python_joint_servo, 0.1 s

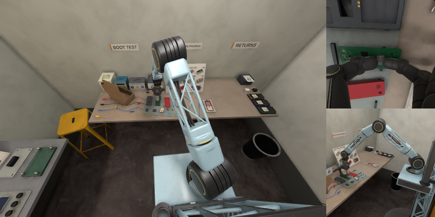R joints -20 49 -8 93 7 33 16, 791 174 820, 11 -2 -99, 99 -12 11, 8, tips 0 -17 158, 30 121 161, 0 14 161, -30 125 157. Torso joints 495. Camera 15 196 1639, 61 -6 -79, -9 -100 0
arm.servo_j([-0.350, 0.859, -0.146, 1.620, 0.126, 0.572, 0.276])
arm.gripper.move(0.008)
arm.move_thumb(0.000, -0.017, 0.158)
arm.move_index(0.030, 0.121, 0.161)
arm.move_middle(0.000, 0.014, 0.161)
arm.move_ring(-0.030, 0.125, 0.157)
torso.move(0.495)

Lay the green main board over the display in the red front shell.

arm.gripper.move(0.000)
arm.move_thumb(0.000, -0.014, 0.156)
arm.move_index(0.030, 0.116, 0.165)
arm.move_middle(0.000, 0.007, 0.156)
arm.move_ring(-0.030, 0.117, 0.163)
